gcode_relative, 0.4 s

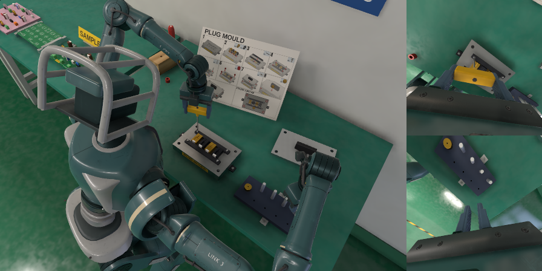R 381 -401 181, -1 0 -100, 97 -24 -1, 16. L 359 73 163, 1 -1 -100, 62 -78 1, 75. Base. Camera -48 -517 944, 37 49 -79, 82 -57 2

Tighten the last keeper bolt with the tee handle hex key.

T2 G91 G1 X2.0 Y-0.7 Z-1.0 A0.3 B0.3 C39.7 S65.8
